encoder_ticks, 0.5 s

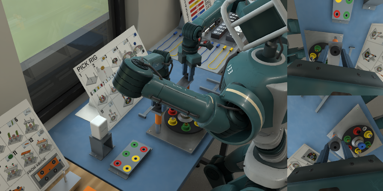R joints 107 39 -101 124 -79 83 -157, 351 -116 960, 0 0 -100, -86 51 0, 39. L joints 127 33 -122 124 -69 66 161, 349 119 959, 0 0 -100, 99 -12 0, 39. Torso joints 355. Base. Camera -139 934 1780, 44 -64 -63, -83 -56 -1
3268,2495,900,3454,1153,2988,261,39,3491,2429,656,3461,1264,2800,3878,39,355,0,0,2048

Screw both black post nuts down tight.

3268,2495,899,3454,1153,2988,273,15,3490,2431,657,3463,1262,2802,3867,15,355,0,0,2048
